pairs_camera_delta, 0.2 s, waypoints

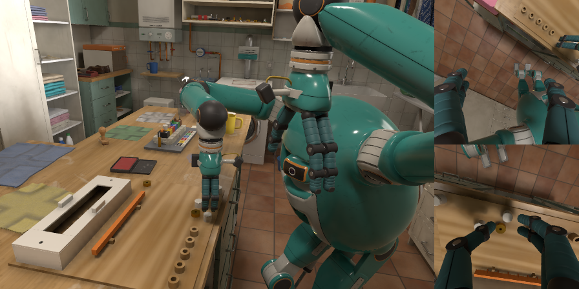R -24 149 760, -5 93 37, 10 37 -92, 37, tips 0 -28 146, 12 26 147, -12 26 147. L 129 28 475, -5 93 37, -31 -36 88, 126, tips 0 75 145, 12 -74 147, -12 -74 147. Base. Camera 485, 5 -93 -36

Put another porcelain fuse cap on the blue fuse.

R: position x=-1 y=+27 z=+10 grip=-14 thumb thumb_x=+0 thumb_y=+9 thumb_z=+0 index index_x=+0 index_y=-7 index_z=+0 middle middle_x=+0 middle_y=-7 middle_z=+0 | L: position x=+0 y=+0 z=+0 rotation rx=+0.0 ry=+0.0 rz=-0.1 | base forward=+0 left=+0 turn_left=+0.0
